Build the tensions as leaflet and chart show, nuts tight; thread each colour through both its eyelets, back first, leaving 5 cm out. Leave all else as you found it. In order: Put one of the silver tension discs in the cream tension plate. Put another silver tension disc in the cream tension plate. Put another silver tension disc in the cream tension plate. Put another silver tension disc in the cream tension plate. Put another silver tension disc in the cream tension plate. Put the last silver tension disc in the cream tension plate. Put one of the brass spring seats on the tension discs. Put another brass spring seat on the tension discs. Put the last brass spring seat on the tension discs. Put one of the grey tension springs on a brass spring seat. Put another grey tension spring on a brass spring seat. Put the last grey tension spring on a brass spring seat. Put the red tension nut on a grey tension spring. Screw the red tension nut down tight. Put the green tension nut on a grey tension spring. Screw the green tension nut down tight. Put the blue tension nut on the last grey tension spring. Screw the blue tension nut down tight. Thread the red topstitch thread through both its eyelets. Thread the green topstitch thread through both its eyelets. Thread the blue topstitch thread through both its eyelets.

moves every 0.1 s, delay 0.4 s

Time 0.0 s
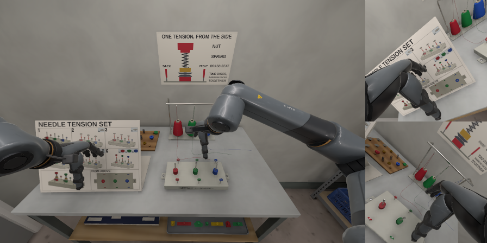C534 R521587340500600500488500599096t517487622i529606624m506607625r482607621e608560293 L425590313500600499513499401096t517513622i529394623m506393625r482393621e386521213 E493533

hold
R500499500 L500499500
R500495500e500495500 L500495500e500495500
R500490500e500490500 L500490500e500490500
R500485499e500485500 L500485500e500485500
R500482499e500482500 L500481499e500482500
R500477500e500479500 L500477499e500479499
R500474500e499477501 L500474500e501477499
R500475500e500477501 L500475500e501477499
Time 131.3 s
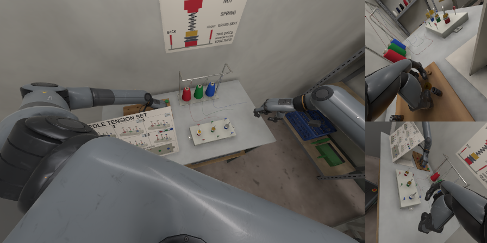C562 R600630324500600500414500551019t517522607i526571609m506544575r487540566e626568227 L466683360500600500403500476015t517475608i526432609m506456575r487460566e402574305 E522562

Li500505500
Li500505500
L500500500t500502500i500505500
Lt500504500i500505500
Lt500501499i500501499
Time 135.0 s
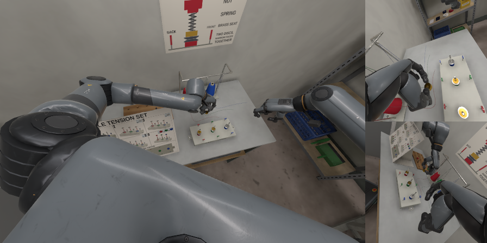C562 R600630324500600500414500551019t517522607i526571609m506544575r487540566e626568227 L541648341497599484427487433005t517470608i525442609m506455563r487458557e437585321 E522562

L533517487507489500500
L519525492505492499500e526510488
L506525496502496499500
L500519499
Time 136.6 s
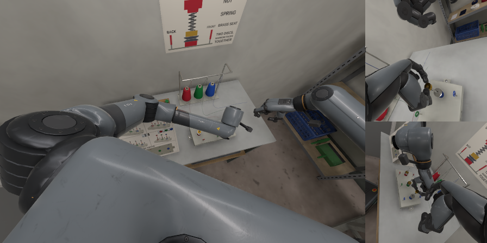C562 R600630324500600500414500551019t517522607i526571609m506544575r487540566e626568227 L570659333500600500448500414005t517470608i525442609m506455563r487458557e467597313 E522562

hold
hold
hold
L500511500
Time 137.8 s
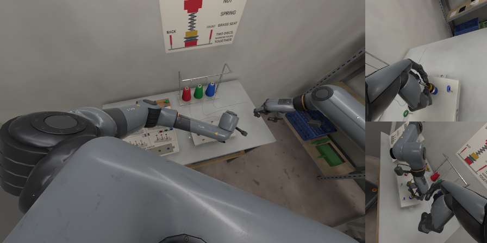C562 R600630324500600500414500551019t517522607i526571609m506544575r487540566e626568227 L570671333500600500448500414006t517471608i525442609m506455563r486457557e469600310 E522562

Lt500503500i500493500m500500506r500501505
Lt500501500m500500506r500500507
L500498500m500500506r500501506
L499489500t501499500i500499500m500500505r500500505
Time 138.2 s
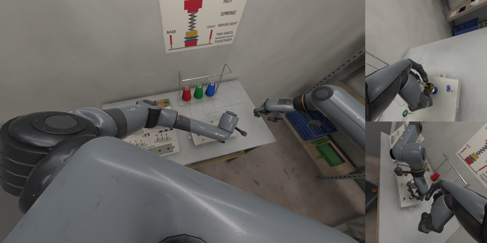C562 R600630324500600500414500551019t517522607i526571609m506544575r487540566e626568227 L570671333500600500448500414010t517474608i525439609m506455564r487459557e469600310 E522562

L499480500m500501505e497493508
L500474500e497491510
L499472500t500499500r500500501e496492509
L494471501497500500500e491492510
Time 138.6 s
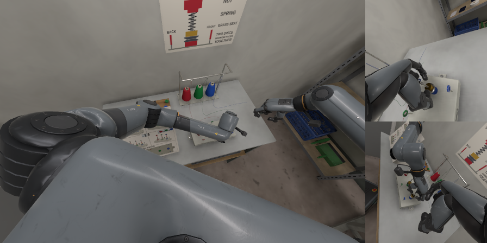C562 R600630324500600500414500551019t517522607i526571609m506544575r487540566e626568227 L569669333500600500448500414014t517475608i526434609m506456571r487460565e468600310 E522562

L487470504493500500500
L470478509491500500500
L454488514490501500500t500503500i500497500
L445496516490501500500t500508501i501492500e448490507
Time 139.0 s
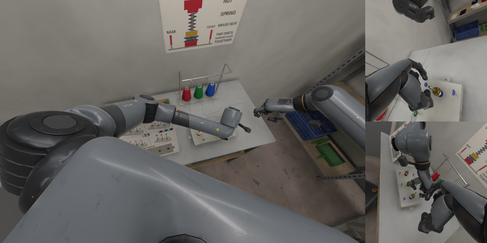C562 R600630324500600500414500551019t517522607i526571609m506544575r487540566e626568227 L568657333500600498448499414013t517474608i526434609m506456575r487460567e465596314 E522562

L444500515492502500500t500510501i501490500e448487504
L445503515494503501500
L447504515495503501500t500504499
L447503515496503501500t500501499i500499500
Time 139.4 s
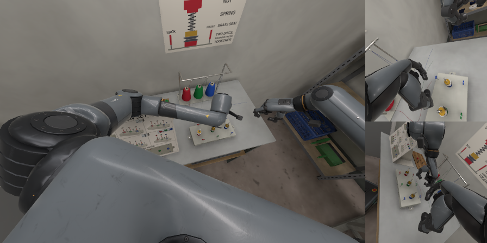C562 R600630324500600500414500551019t517522607i526571609m506544575r487540566e626568227 L551651338501599485448487416017t517477608i526431609m506456575r487460567e447593318 E522562

L447502516497503501500
L446502518498504501500e461474493
L447501519499504501500e463471492
L448498520501503500500e467471491
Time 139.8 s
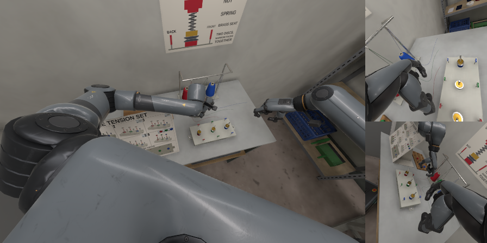C562 R600630324500600500414500551019t517522607i526571609m506544575r487540566e626568227 L528652344499597477444481419028t517484608i527423609m506456575r487460567e426586316 E522562

L449497521501504500500
L449496522502504500500
L450496523503504500500
L450496525504504500500
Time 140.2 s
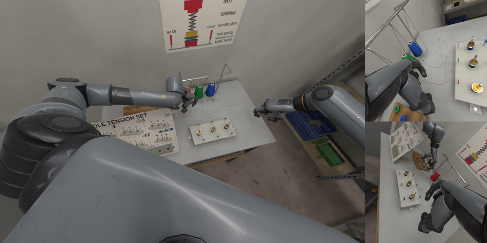C562 R600630324500600500414500551019t517522607i526571609m506544575r487540566e626568227 L505652352498597477440480423028t517484608i527423609m506456575r487460567e410574312 E522562

L451495527504504500500
L452497527505504500500
L452499528506504499500
L453504528507503499500
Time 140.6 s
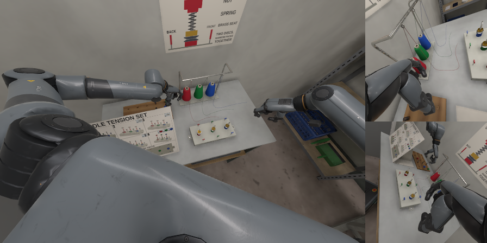C562 R600630324500600500414500551019t517522607i526571609m506544575r487540566e626568227 L482650363497598481435484426028t517484608i527423609m506456575r487460567e400562308 E522562

L456510528508503499500
L465521522508503498500
L476530516507503498500
L488531508504502499500
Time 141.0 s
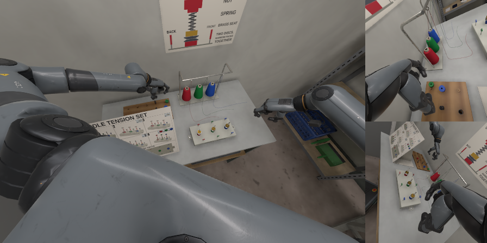C562 R600630324500600500414500551019t517522607i526571609m506544575r487540566e626568227 L462650375497600490431491428028t517484608i527423609m506456575r487460567e395554304 E522562

L496524503e506513504
L500513500e504507503
Le502502502
hold
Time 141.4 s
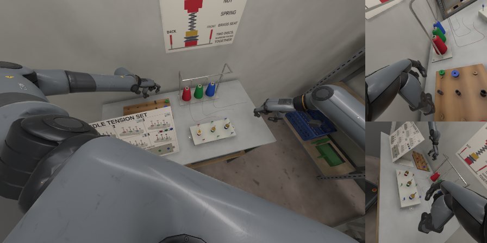C562 R600630324500600500414500551019t517522607i526571609m506544575r487540566e626568227 L451661382500600500428500431028t517484608i527423609m506456575r487460567e397559305 E522562

hold
hold
Lt500502503i500497505m500500504
L500500500t500509511i501488513m500498521
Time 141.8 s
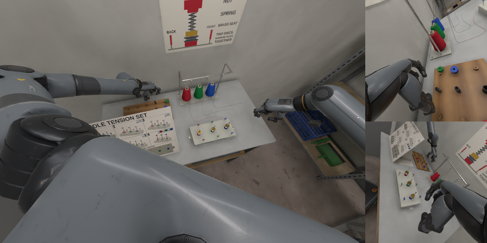C562 R600630324500600500414500551019t517522607i526571609m506544575r487540566e626568227 L451664382500600500428500431028t517484608i527423609m506456575r487460567e398561306 E522562

Lt500519515i502477515m500477542
Lt500525510i502475508m500445544
Lt500519504i501485501m500445529
Li501494499m500459510
Lm500480500
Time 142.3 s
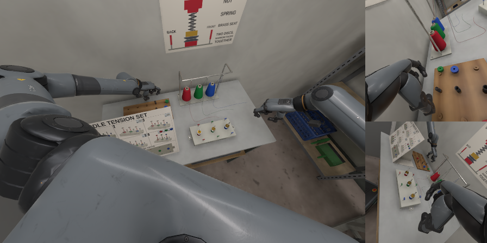C562 R600630324500600500414500551019t517522607i526571609m506544575r487540566e626568227 L451664382500600500428500431036t517489615i527415619m506457587r487460567e398561306 E522562

Lt500502500
hold
hold
hold
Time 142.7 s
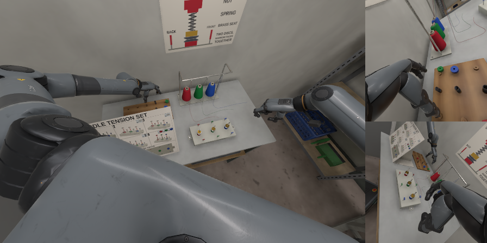C562 R600630324500600500414500551019t517522607i526571609m506544575r487540566e626568227 L451664382500600500428500431096t517511622i529394623m506399626r487460567e398561306 E522562

Rt500498503i500504505
Rt500489512i501514514
Rt499476516i502527515
Rt500473512i502529509
